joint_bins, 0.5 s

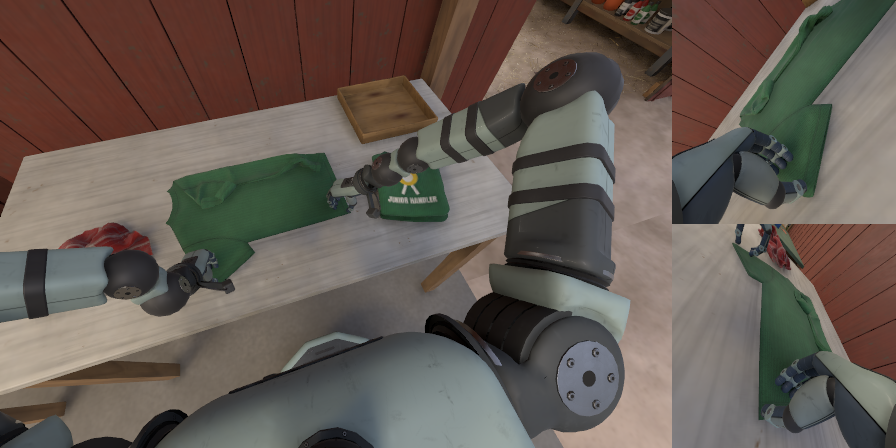R joints 118 35 24 109 1 0 -76, 488 -159 821, 0 0 -100, 62 79 0, 26, tips 13 20 104, 18 58 105, 3 59 105, -11 59 102. L joints 113 42 40 137 48 47 -10, 404 197 821, 0 0 -100, -100 0 0, 26, tips 13 -20 104, 18 -58 105, 3 -59 105, -10 -59 102. Torso joints 699. Base. Head -18 60. Camera 118 -21 1415, 47 -15 -87, -31 -95 0

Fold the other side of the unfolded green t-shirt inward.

126 127 128 127 127 129 128 83 128 128 128 128 128 128 128 128 128 128 128 128 126 128 128 127 126 130 126 83 128 128 128 128 128 128 128 128 128 128 128 128 128 128 128 128 128 128
